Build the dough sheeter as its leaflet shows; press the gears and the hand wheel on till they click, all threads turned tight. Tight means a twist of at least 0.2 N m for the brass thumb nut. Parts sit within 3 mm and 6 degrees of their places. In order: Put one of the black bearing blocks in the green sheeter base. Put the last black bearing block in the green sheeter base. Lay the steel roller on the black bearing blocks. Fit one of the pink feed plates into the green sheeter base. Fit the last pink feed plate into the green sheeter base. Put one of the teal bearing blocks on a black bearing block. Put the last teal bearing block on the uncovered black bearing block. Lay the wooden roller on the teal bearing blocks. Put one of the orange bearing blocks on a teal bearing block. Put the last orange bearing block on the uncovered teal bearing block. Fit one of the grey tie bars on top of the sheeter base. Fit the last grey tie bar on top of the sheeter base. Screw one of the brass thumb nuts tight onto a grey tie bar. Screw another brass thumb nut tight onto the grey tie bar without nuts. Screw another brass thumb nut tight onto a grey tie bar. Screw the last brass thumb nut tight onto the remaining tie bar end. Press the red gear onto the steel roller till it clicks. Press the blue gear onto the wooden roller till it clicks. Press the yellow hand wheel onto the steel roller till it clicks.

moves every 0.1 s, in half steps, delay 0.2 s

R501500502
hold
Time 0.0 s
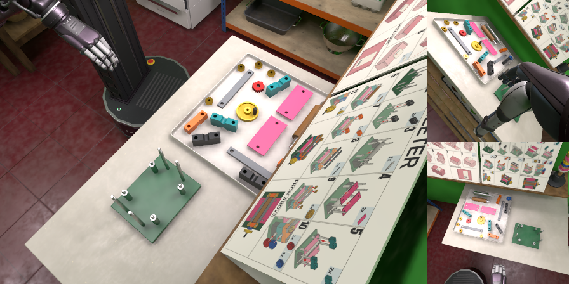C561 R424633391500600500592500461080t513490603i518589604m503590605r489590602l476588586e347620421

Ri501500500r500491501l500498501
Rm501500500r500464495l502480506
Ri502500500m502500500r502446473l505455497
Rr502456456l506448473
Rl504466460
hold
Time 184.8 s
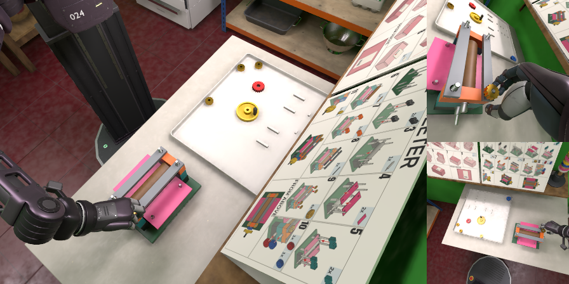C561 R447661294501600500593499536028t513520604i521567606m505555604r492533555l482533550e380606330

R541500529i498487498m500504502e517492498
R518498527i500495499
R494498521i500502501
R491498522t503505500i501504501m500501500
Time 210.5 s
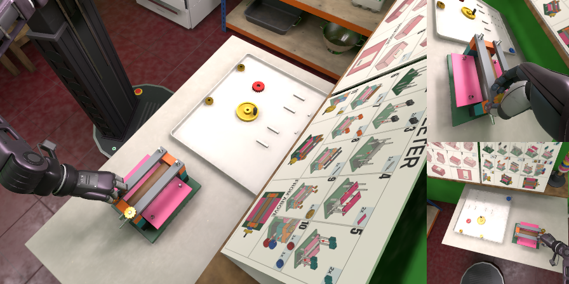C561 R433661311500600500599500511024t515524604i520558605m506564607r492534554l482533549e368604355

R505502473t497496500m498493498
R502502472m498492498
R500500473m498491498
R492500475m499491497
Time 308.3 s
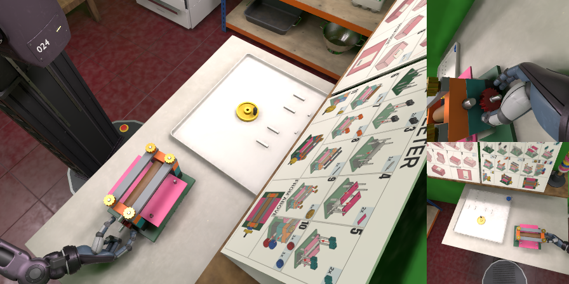C561 R435684291549507587564564458051t512507605i520571606m506571605r492534555l482533550e352633299

R475470459468500502500e472466489
R481464465463502502500
R483464468461502503500
R483464470461502506500
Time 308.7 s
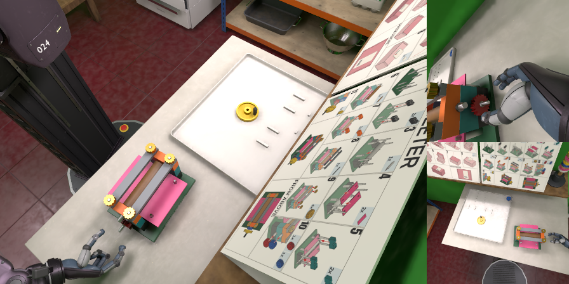C561 R431680283549524584563556447051t512507605i520571606m506571605r492534556l482533550e347627297

R483464470461500506500e476440487
R483464470462500505500e480440490
R483466470463502507500e479444494
R487466473463502507500e478454500
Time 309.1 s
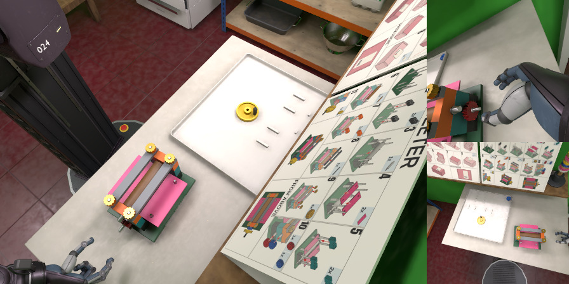C561 R427673276549549572561540432051t512507605i520571606m506571605r492534556l482533550e342614295

R486466476461502508500e474472506
R485466474461500508500e469488513
R484464472461502508500e469498515
R483464470462502509500e472506516
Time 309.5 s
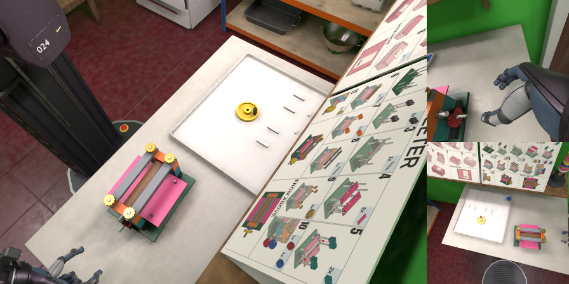C561 R424668270546567558559526423051t512507605i520571606m506571605r492534556l482533550e337607295

R484466472462502509500e476506514
R484468472462502509500e478512515
R486468471463502511500e481520516
R487466473463502511500e486520513
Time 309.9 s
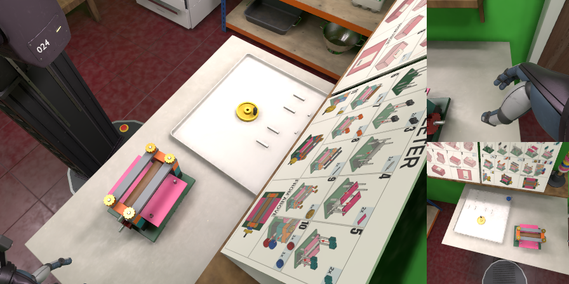C561 R421661263542582538557509418051t512507605i520571606m506571605r492534556l482533550e332609298

R487468473463502511500e488520512
R486468471461502512500e489526514
R487468473462502514500e494528512
R487468473464502513500e498526510
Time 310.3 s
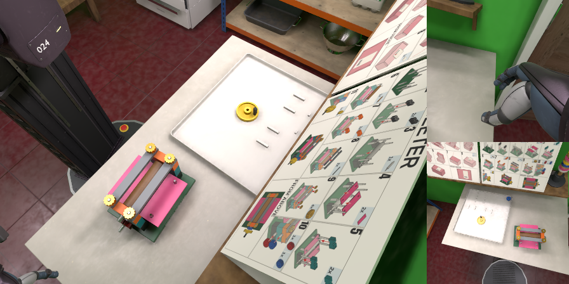C561 R418655257536592515555492417051t512507605i520571606m506571605r492534556l482533550e329613301

R490476480472502511500e499520507
R495488489
hold
hold
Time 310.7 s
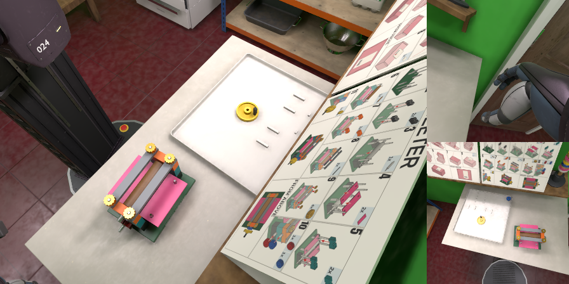C561 R415651252529596496555480419051t512507605i520571606m506571605r492534556l482533550e329617303

hold
hold
hold
R502500504
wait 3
B501502504
B504508514
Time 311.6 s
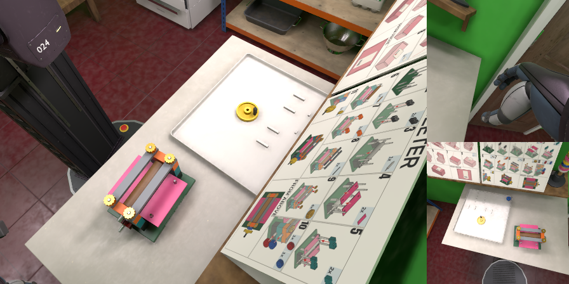C561 R415651252529596497555480419051t512507605i520571606m506571605r492534556l482533550e329617303

B509515528
B513523542
B516530555
B518536565
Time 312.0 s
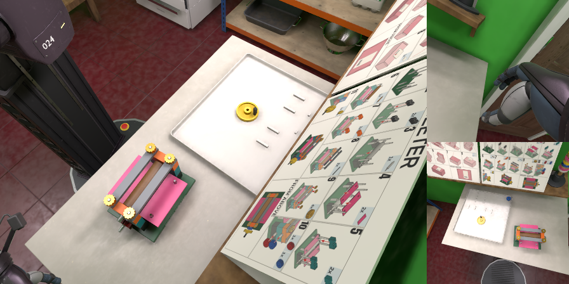C561 R432651260530595499561480423051t512507605i520571606m506571605r492534556l482533550e342617304

B520539570
B521541574
B521540572
B519537568
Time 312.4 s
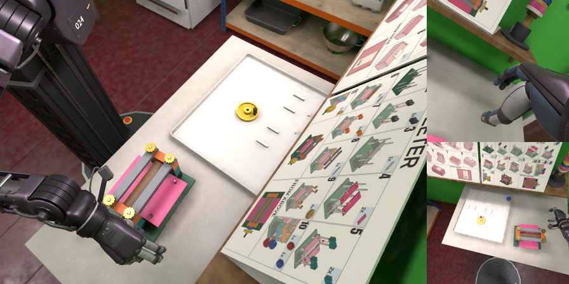C561 R475651288529596505576480438051t512507605i520571606m506571605r492534556l482533550e378617313

R498500501 B517534562
B515528552
B512521540
B507513526
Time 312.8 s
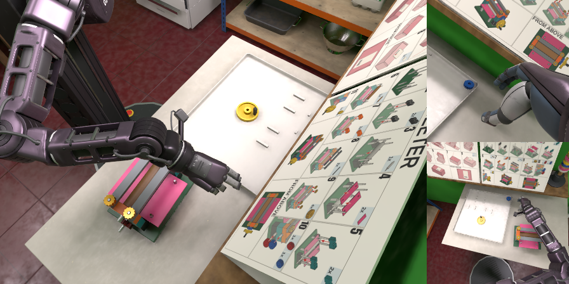C561 R508651321527596510586480453051t512507605i520571606m506571605r492534556l482533550e408617327

B503506511
hold
hold
hold
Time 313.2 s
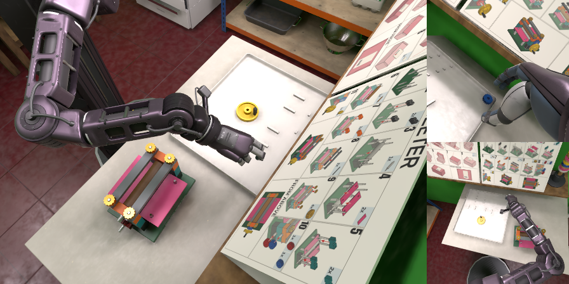C561 R515651329527596512588480457051t512507605i520571606m506571605r492534556l482533550e415617331

hold
hold
hold
hold
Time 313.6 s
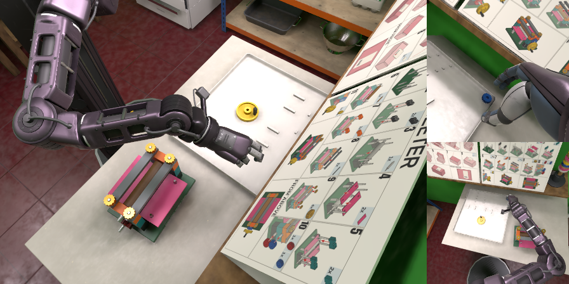C561 R514651329527596511588480457051t512507605i520571606m506571605r492534556l482533550e414617331

R517518494493500499500
R536538487486500498500
R555558480480500496500
R563568478478500495500
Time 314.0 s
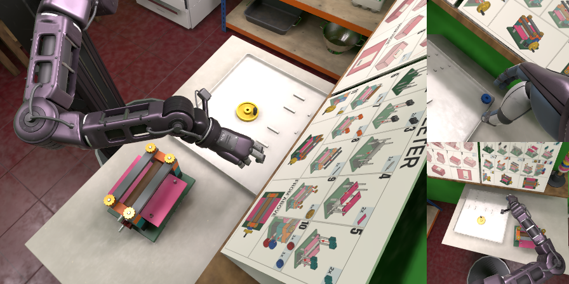C561 R519656327528596506588477458051t512507605i520571606m506571605r492534556l482533550e418616331

R559566476478500495500
R552558475479502497500
R550554476480502496500
R548550479485500496500
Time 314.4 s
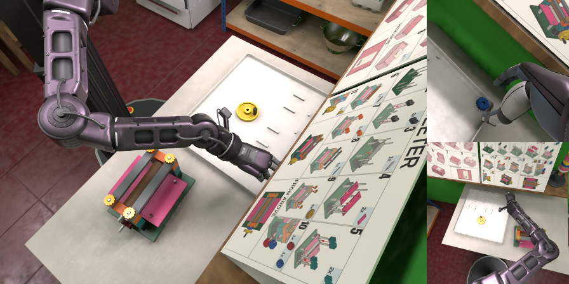C561 R531669321530595491587469461051t512507605i520571606m506571605r492534556l482533550e431615331

R542542482
R525526488
R510508497
hold
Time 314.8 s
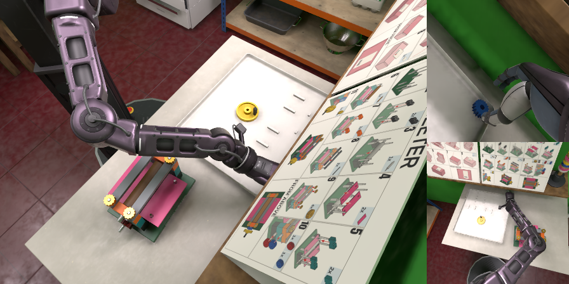C561 R538676318531594487587466463051t512507605i520571606m506571605r492534556l482533550e438625336

R499498503
hold
R508504494
R524514482
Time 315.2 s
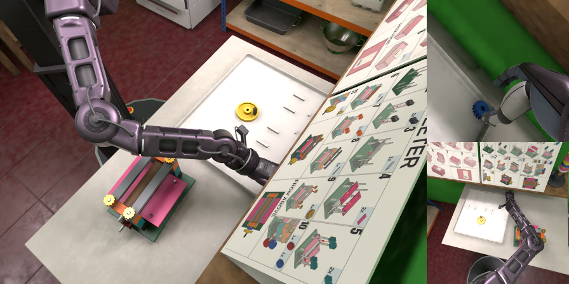C561 R538676318531594487587466463051t512507605i520571606m506571605r492534556l482533550e439626336

R541524469
R552532461
R550534465497500499500
R532534478
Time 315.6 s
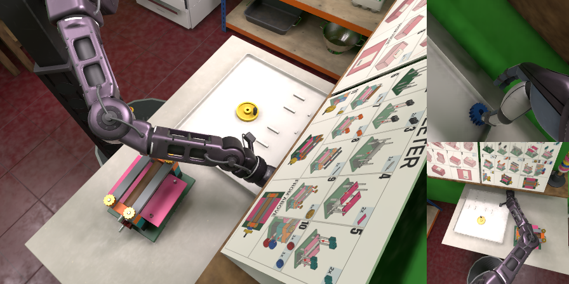C561 R545681312531594488587466463051t512507605i520571606m506571605r492534556l482533550e448628341

R514530491
R501522497
R495514507
R488508521
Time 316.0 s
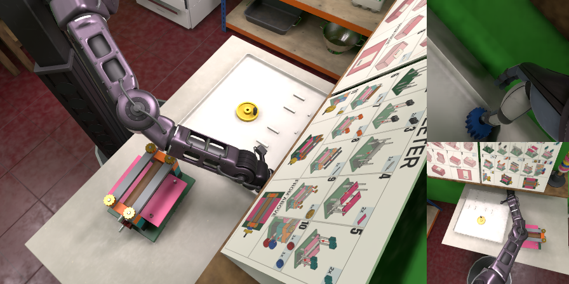C561 R549687309532594486587465464051t512507605i520571606m506571605r492534556l482533550e457630346

R484502530
R480498532t501499500
R485490525
R493478512
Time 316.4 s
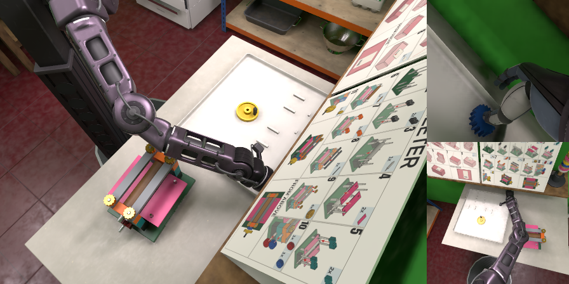C561 R547688313532594486587466464050t512508605i520571606m506571605r492534556l482533550e452633345

R488470508503494505500
R473470518505486515500
R456476528508480525500
R448484534510476531500t500499500
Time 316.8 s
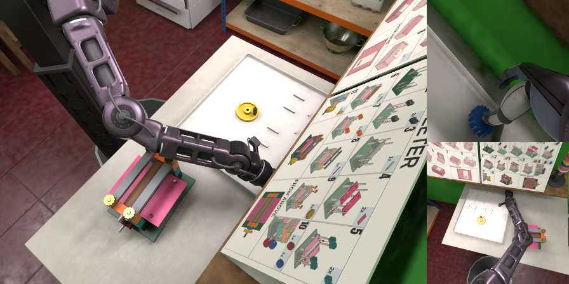C561 R544684315528595489589470467051t513507605i520571606m506571605r492534556l482533550e448629341

R446492535511476532500
R450494535509476531500
R462496527505482524500
R479496517503490514500
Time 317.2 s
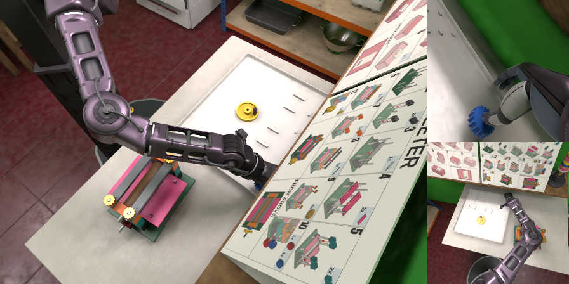C561 R533682322509600498598491480052t513507605i520571606m506571605r492534556l482533550e444618335

hold
hold
Rt500500499
Rt500501499
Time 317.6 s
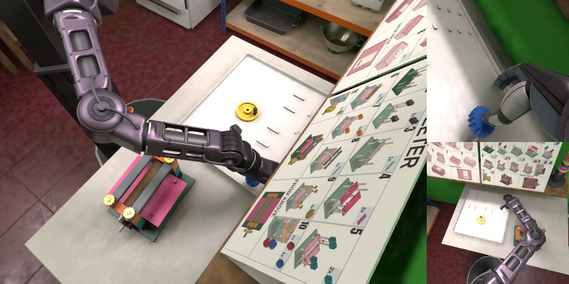C561 R531682324503600499599497485052t513507605i520571606m506571605r492534556l482533550e444616334

hold
R498498501
R497496499
Rt500500501
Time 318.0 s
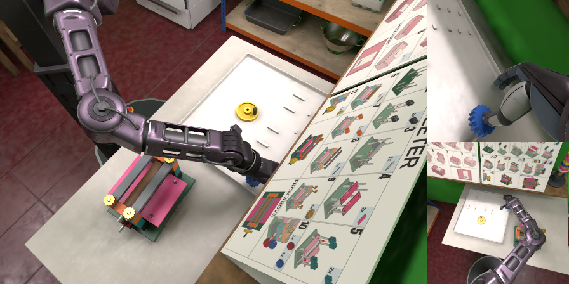C561 R531681324503600499599497484051t513508604i520571606m506571605r492534556l482533550e444616334

hold
hold
hold
R505502520501500502500
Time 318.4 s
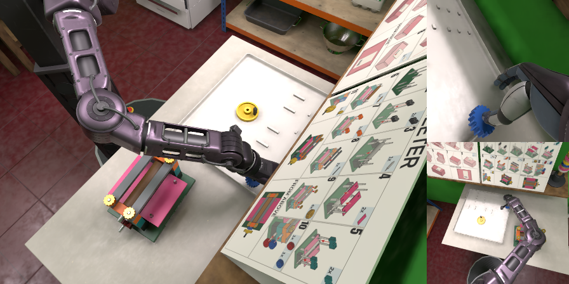C561 R530681323503600499599497484051t513507605i520571606m506571605r492534556l482533550e443616334

R510506535
R513510545502500504500
R512514543t500499500
R509522531
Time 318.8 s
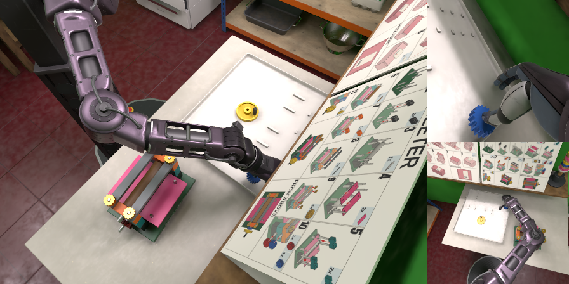C561 R532682328501600500599499484051t513508605i520571606m506571605r492534556l482533550e445618335

R503530516
R501528506
R500522504
R499514503
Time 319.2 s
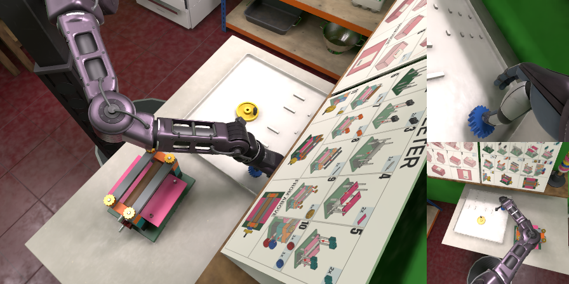C561 R533688333501600500599499484052t513507605i520571606m506571605r492534556l482533550e447622337

R498510501
R498508501t500501500
R499504503
R499494503
